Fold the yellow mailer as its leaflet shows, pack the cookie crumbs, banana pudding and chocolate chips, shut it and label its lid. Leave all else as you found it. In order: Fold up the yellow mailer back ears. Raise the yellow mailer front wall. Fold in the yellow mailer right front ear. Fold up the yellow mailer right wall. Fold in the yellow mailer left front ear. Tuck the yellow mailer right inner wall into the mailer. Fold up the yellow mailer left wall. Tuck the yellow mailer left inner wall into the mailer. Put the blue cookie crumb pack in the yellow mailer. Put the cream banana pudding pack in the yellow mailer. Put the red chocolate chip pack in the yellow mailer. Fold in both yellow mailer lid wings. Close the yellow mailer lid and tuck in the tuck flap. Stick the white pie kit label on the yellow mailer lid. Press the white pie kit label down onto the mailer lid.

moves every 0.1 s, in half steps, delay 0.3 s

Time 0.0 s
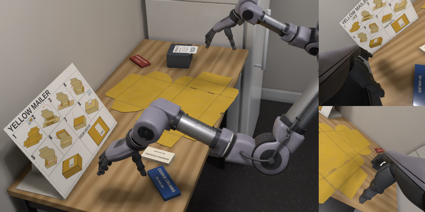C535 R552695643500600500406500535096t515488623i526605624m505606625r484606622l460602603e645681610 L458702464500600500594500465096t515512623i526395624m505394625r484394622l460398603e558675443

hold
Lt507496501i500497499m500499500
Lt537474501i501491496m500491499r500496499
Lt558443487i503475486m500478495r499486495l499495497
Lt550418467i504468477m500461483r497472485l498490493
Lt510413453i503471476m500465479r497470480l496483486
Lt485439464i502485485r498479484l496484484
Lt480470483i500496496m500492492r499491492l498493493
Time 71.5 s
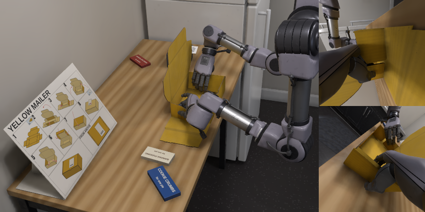C535 R534733624491599507465503406049t515521624i524588625m505582625r487577622l467569609e603691593 L506728569437554556439510422000t511463623i520452625m505450623r489449622l464415610e589703484

Rt500503500
Rt500503500
hold
Rt499503500
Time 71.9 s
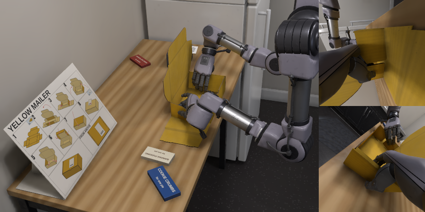C535 R534733624491599506465503406044t516525624i524588625m505582625r487577622l467570609e603691593 L506728569437554556439510422000t511463623i520452625m505450623r489449622l464415610e589703484

hold
Rt500503500
Rt500503500
hold
Rt500499500
Rt501512496i499492500m500496499r500502500l498510500
Rt503527489i499483499m500492498
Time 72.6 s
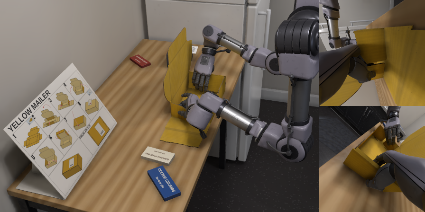C535 R534733624491599506465503406041t515529624i524588625m505582625r487577622l467570609e603691593 L506728569437554556439510422000t511463623i520452625m505450623r489449622l464415610e589703484

R501502502495500502500t505539480i498476497m500488497r500500499
R501500502491500504500t505536482r500496499l500501500
R499498498489500505500t505533483i499485498m500488498r500494499l500498500
R498498496489500505500t504527486i499488498m500491499l500498500 Lt508463479m500509495l500501500
R498498496487500506500t504526486i499490498m500491499r500496500
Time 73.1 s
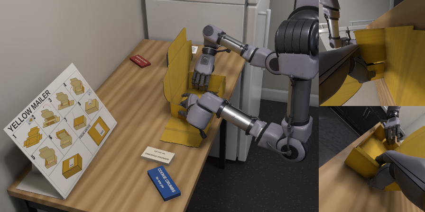C535 R535734625491600504464501407017t515542621i523574624m505573623r486578621l465579609e604691596 L506728569437554556439510422000t511463623i521452625m505451623r489450622l464415610e589703483

R498496495488500508500t504526486i499490498m500492499r500496500l500498500
R498496496488500508500t504527485i499490497r500496500l500498500
R496498495489500505500i499489497m500490497r500496500
R496498495t504528484i499488496m500489496r500496500l500498500
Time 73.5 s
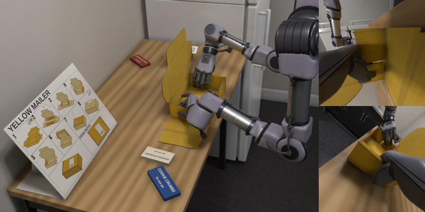C535 R535733625488599495464491407003t516548620i522567624m505567623r487571621l466577609e606691600 L505728568437554556439510421000t512463623i521451625m505451623r489451622l464416610e589703483

Rr500496500l500498500
Rl500498500
Rr500496499l500498500
R497496493500500509500t503523487i500491497m500492497l500498500
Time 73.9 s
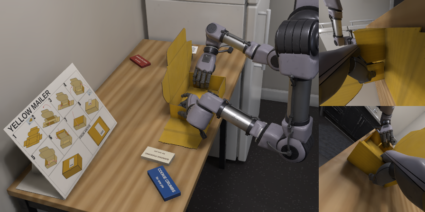C535 R535733625486599491465487407003t515548621i522567624m505567624r487568621l466576609e607691602 L505728568437554556439510421000t512463623i521451625m505451623r489451622l464416610e589703483

R499496492503500521500t502515493i500496499m500494498r500497499l499499500
R500496489505498531500t501511495i501498499r500498500l499499500
R500496489505498535500t501508497i501500500m500495498l499500500
R501496488506498537500t500507498i501502501m500496499r500499500l500499500
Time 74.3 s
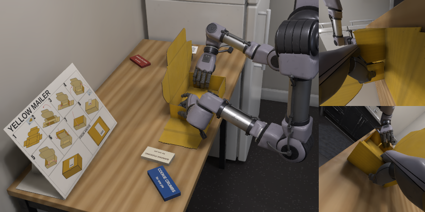C535 R535733625481598493466487407004t515548621i522567624m505567624r487568621l466574609e609692601 L505728568437554556439510421000t512463623i521451625m505451623r489451622l464416610e589703483

R501498488507498536500t500507498i501503501m500498500
R500498489507498536500t500507497i501503501m500499500r500499500
R500498491506498537500i500500499m500501500l500499500
R500498491505498531500t500508497i500499500
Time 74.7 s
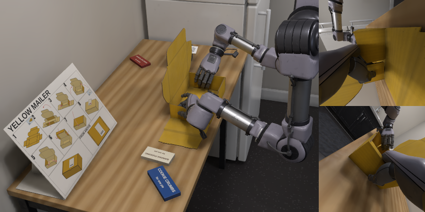C535 R535733625462592497470485406007t515544623i522568625m505565624r487566621l466574609e619697597 L505728568437554556439510421000t512463623i521452625m505451623r489451622l464416610e589703483

R499496494504498518500i500500499
Ri500501500
Rt498510496 Li498525486m500508495r500502499l500501500
hold
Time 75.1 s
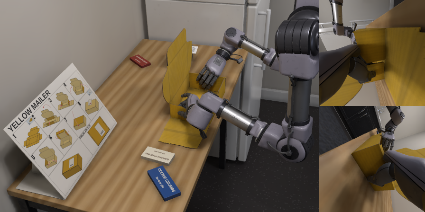C535 R535732624444583501474484405013t516540624i522569624m505567625r487566621l467573609e626700596 L505728568437554556439510421000t512463623i521452625m505451623r489451622l464416610e589703483

Rt499519492i500496500m500497499l500499500
Rt502532484i499489498m500493498r500498499l500498500
R499502494t504538478i499485496m500491497r500497499l500498500
R499506492t504537478l500498500
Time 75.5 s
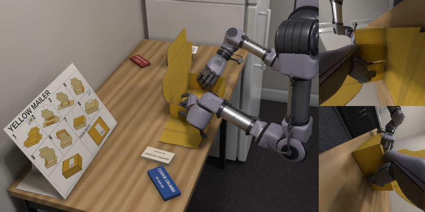C535 R535732624443582501474484405013t516540624i523569624m505567625r487566621l467572609e626700596 L505728568437554556439510421000t512463623i521452625m505451623r489451622l464417610e589703483

R498512490t505538477m500493497r500496499l500498500
R498516490t505537478l500498500
R498522490t507538477i499489496l500498500
R498526490l500498500
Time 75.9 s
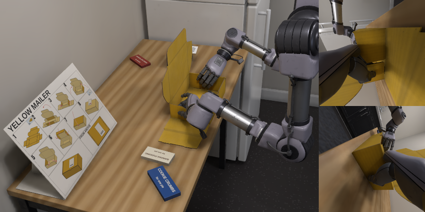C535 R535733624444583502473485405004t514544623i522563623m505563623r488564621l467570609e626700595 L505728569437554556439510421000t512463623i521451625m505451623r489451622l464417610e589703483

R498530490l500498500
hold
Rl500498500
hold
Rl500498500
R498530490t504522490i500494498m500496499r500498500l500499500
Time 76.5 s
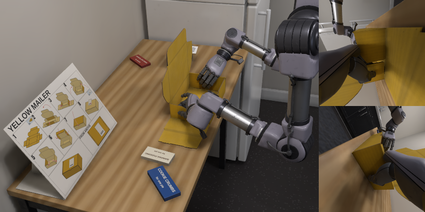C535 R535733624445583502473484405004t514544623i522562623m505563623r488564621l468566609e626700595 L505728569437554556439510421000t512463623i521451625m505451623r489451622l464417610e589703483

R498532490t500502499i500499500m500499500r500499500l500501500
Rt500499500i500501500m500501500r500501500
Rl500502500
Rt500501499i500501500m500502500r500502500l500502500
R499532494t500501499i500502500m500502500r500502500l500502500
Rt500499499i500505500m500505500r500505500l499505500
Rt501491500i501511502m500506501r499506500
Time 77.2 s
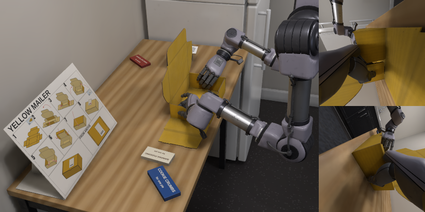C535 R534733624444583500474483405009t514539624i522564623m505564623r488565621l468568609e626699596 L505728569437554556439510421000t512463623i521451625m505451623r489451622l464417610e589703483

Rt501486500i501513502r500504501 Lt506463480i498526486
Rt501487500i501512501m500502501l500499500
Rt501494501i501508501m500500501r500499501
Rt500499501m500499501r500498500l501497500
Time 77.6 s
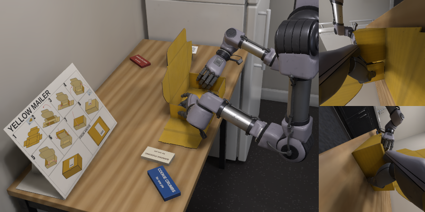C535 R534733624444583499475482405025t515532624i523574625m505570624r487571621l467572609e625699597 L505728569437554556439510421000t512463623i521451625m505451623r489451622l464417610e589703483

Rm500498501r500498500
Ri500499500m500498500
Ri500498500r500499500
Ri500497500
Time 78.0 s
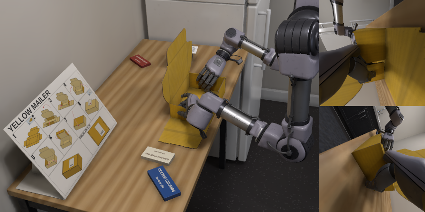C535 R534733624444583499475482405035t515526625i524582626m505570626r487569622l467570609e625699597 L505728568437554556439510421000t512463623i520452625m505451623r489451622l464417610e589703483

Rt500501500i500501500 Lt506464481i498524486
R502528495508502507500t500504500i500501500m500496500r500496500l501496500 Lt503482493i499512495m500504498r500501500
R503526497511502506500t500505500m500495500r500495500l501495500 Lt500501500i500501500m500501500r500499500
R501522497513500505500t500505500m500495500r500495500l501495500 Li500499500m500499500l500499500
R503518497514500502500t500505500m500495500r500495500l501495500 Lr500499500
R503516497t500505500m500495500r500495500l501495500 L504508498t500499499i500499500m500498499r500498500l500498500
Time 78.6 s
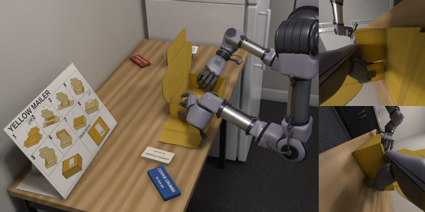C535 R534733624445583500475483405029t515529625i524581626m505565625r488565622l468566609e625699596 L505728569437554556439510421000t512465623i521451625m505451624r489450622l464417610e589703483

Rt500505500m500499500r500499500l500499500 L503508497t500499499i500498500m500498500r500498500l500498500
R503518497507502506500t500505500r500501500 Lt501503500i501492501m500494501r499494500l499496500
Rt500505500 L503506497t502506500i502482499m500489501r499489500l499493498
R503518497t500505500 L510482489500500500500t504511501i502476499m500486502r499485500l498490497
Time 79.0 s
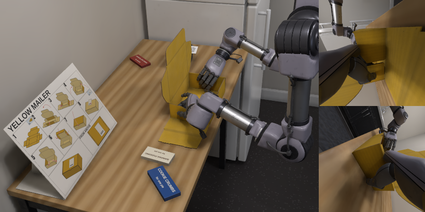C535 R534733624446584503475488404022t515534625i524581626m505562626r488561622l469562610e624699595 L505728569437553556439510422002t511468623i521452625m505449623r489449622l464415610e589703483

Rt500505500 L522444477499500498500t503511501i502479499m500486501r499490500l498490496
Rt500504498i500497500m500497499r500503499l499503500 L526430471495498489500t502509501i501488500m500488501r499490500l498492496
Rt502516492i499490498m500493497 L520444471490494474500t500504500i500497500r499492500l499496498
Rt504528485i499484497m500490496 L509466472489494466500t500501500i500501500
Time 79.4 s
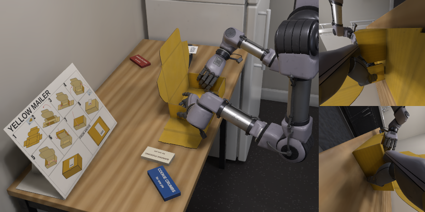C535 R534733624446584504475489404017t515540625i524581626m505563626r488563622l469563610e624699594 L508722567437554556439510422031t515478624i523430625m505434625r488434622l462405607e591703481

Rt505530483i499484497m500489495r500496499 L504478470488494464500t500498500l500502501
Rt505529484m500488495r500496499l500498499 L501484464486494465500l500502501
Rt505529484i500495499m500487495l500497499 L501488462488494464500
Ri500496499r500497499 L499494459488494464500l500501501
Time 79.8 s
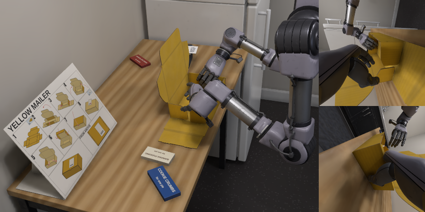C535 R535733625446584505474489404006t515544623i522569624m505563626r488566621l468566610e624699594 L511714561447568551444516419040t515482624i523427625m505427625r487427622l461401605e586703478

Rt505530484m500486495l500499500 L497500455487494462500l500502501
L496504458487494462500
L495504459488494464500l500502501
L494504457488494464500l500501500
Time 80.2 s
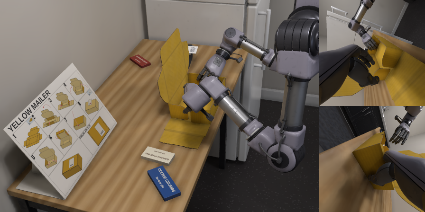C535 R535733625446584505474490404004t515545623i522565623m505563626r488564621l468565609e624699594 L511712552467586540454523414038t515480624i523427625m505427625r487426622l461403606e574700466

L496506456487494462500l500501501
L496506456487494462500l500502501
L496506458488494464500
L496504467490494474500l500502501
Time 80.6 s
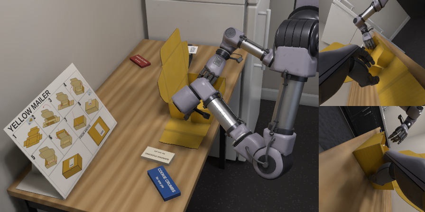C535 R535733625446584506474490404004t515545623i522565623m505563626r488564621l468565609e624699594 L511713545487594532463526411038t515480624i523427625m505427625r487426622l462406607e561692452

Ll500502501
Ll501503501
hold
Ll500502501
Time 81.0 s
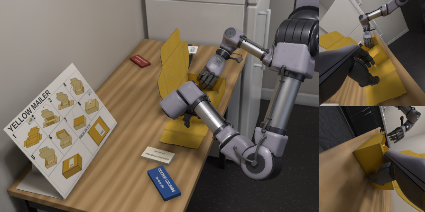C535 R535733625446584506474490404004t515545623i522565623m505563626r488564621l468565609e624699594 L511714537507597525473526407038t515480624i523427625m505427625r487426622l463408608e553686446

Lt506497500i501494501m500499500
Lt532481497i502477499m500488502r499494501l500501500
Lt549461484i504456492m500456500r498481501l499496499
Lt544443467i506443476m500437489r495450492l496480490
Lt514438456m500439475r494439477l493469480
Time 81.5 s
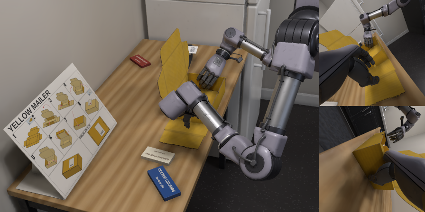C535 R535733625446584506474490404004t515545623i522565623m505563626r488564621l468565609e624699594 L511714537507597525473526407039t526475625i524419626m505424626r487425622l464413610e554686446

Lt492454466i503478484m500464478r495455476l494472480
Lt486476482i501491492m500490492r499487491
Lt491492496i500497497m500503503r500498499
Lt496503506i499507506m500528517r501513510
